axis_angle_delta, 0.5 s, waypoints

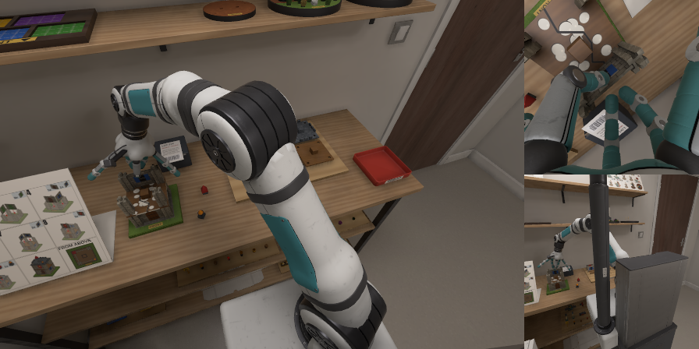R 604 382 164, 8 31 -95, 100 1 9, 20, tips 0 -18 147, 113 -37 129, 10 14 147, -10 14 146, -113 -36 129. Base. Head -18 49. Camera 16 165 716, 62 -20 -76, -30 -95 0

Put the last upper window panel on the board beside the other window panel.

position: 0.1 0.0 -2.2; rotation: 0.97 -0.23 -0.01 0.4; gripper: 0.9; thumb: 0.0 0.6 0.0; index: 0.0 0.0 0.0; middle: -0.3 -0.4 0.0; ring: 0.2 -0.4 0.0; little: 0.0 0.0 -0.1
base: 0.0 0.0 0.0
head: 0.1 0.0
